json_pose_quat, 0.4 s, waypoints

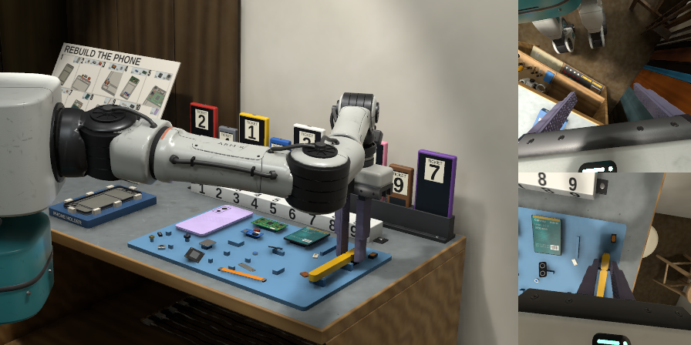R 245 -632 35, 0 0 -100, -64 -77 0, 26. L 337 159 181, 0 0 -100, 0 100 0, 128. Camera -1168 -424 639, 95 -3 -31, -3 -100 1
{"right": {"position": [0.245, -0.632, 0.035], "rotation": [0.001, 0.939, -0.343, 0.001], "gripper": 0.026}, "left": {"position": [0.337, 0.159, 0.181], "rotation": [0.000, 0.001, -1.000, 0.001], "gripper": 0.128}}

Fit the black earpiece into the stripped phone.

{"right": {"position": [0.245, -0.632, 0.043], "rotation": [0.000, 0.940, -0.342, 0.000]}, "left": {"position": [0.337, 0.158, 0.181]}}
